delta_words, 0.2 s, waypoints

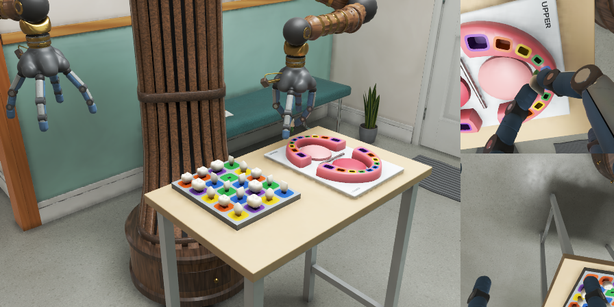R -504 457 1248, 0 100 0, 99 0 13, 195, tips 0 -110 179, 109 0 179, 0 109 179, -109 0 179. L 190 568 1421, 0 100 0, -96 0 29, 6, tips 0 13 178, 119 0 176, 0 -13 178, -119 0 176. Base. Camera 689, -1 43 90, 100 2 0

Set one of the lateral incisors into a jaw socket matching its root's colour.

R right 0 L right 2 down 2 tipaway 0 close 6t500490495i500500500m500514492r500500500 B500500500
